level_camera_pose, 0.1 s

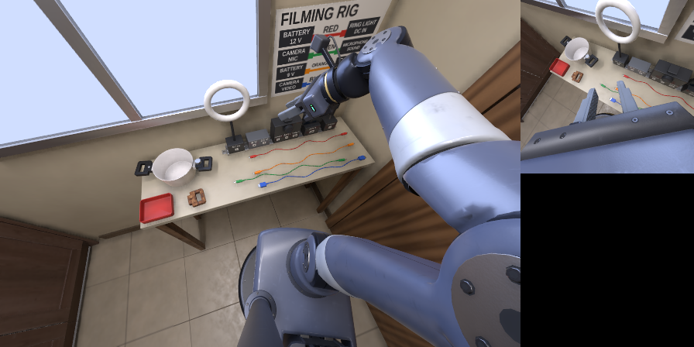R 72 320 382, -58 73 35, 51 0 86, 36. Base. Camera 1535, 0 86 51, 100 0 0
R518580346442573535551500586036 B500500500

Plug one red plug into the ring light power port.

B506464566
